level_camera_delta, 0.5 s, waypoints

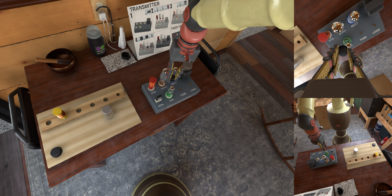R 163 487 358, 0 100 -1, 100 0 -1, 25. Camera 707, 9 89 44, 100 -10 0

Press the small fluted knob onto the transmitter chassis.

R588492535501568499475
